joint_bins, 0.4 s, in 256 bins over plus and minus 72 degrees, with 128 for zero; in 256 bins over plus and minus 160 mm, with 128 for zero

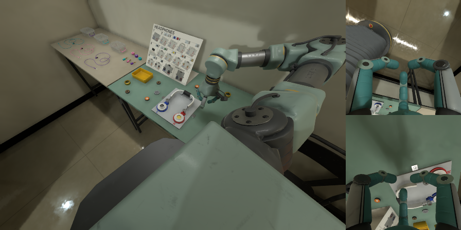R joints 54 97 -67 132 -124 93 137, 272 -444 105, 0 0 -100, 62 79 0, 33, tips 0 -24 132, 21 12 133, -21 12 133. L joints 74 80 -60 134 -127 127 74, 314 369 200, 0 0 -100, 42 91 0, 22, tips 0 19 133, 17 -10 132, -17 -9 133. Torso joints 361. Base. Head -41 55. Camera 77 -48 584, 43 -37 -82, -66 -75 0

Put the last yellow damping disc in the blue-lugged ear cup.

132 147 110 107 146 108 99 58 128 128 128 128 128 128 128 128 128 128 128 128 128 128 128 128 40 128 128 128 128 128 128 128 128 128 129 128 128 128 128 128
